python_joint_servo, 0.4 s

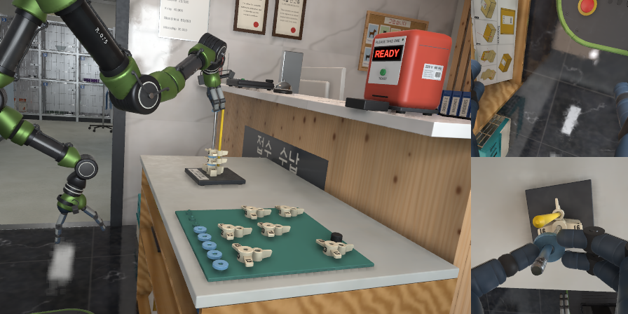R joints -35 38 84 27 -80 126, 614 206 999, 29 11 -95, -1 -99 -11, 17, tips 0 -17 129, 12 15 131, -12 18 131. L joints 4 -33 92 0 -85 0, 165 227 548, 24 2 -97, -97 -7 -24, 126, tips 0 75 145, 12 -74 147, -12 -74 147. Torso joints 583. Base. Camera 172 -1076 1118, 38 90 -21, 93 -36 9
right.servo_j([-0.618, 0.667, 1.464, 0.478, -1.405, 2.203])
right.gripper.move(0.017)
right.move_thumb(0.000, -0.017, 0.129)
right.move_index(0.012, 0.015, 0.131)
right.move_middle(-0.012, 0.018, 0.131)
left.servo_j([0.068, -0.583, 1.610, 0.003, -1.478, 0.006])
left.gripper.move(0.126)
left.move_thumb(0.000, 0.075, 0.145)
left.move_index(0.012, -0.074, 0.147)
left.move_middle(-0.012, -0.074, 0.147)
torso.move(0.583)
base.move(0.000, 0.000, 0.000)

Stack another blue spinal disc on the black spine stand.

right.servo_j([-0.623, 0.545, 1.420, 0.499, -1.200, 2.073])
right.gripper.move(0.002)
right.move_thumb(0.000, -0.014, 0.127)
right.move_index(0.012, 0.013, 0.130)
right.move_middle(-0.012, 0.015, 0.129)
